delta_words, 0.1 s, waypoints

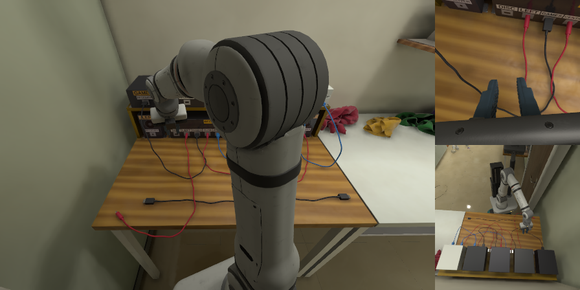R -169 406 551, -10 92 37, 97 0 26, 25. Base. Head -21 41. Camera 1359, 0 66 76, 100 0 0

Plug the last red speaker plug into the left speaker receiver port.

R left 33 down 21 near 67 ccw 9 B499500500 E502501
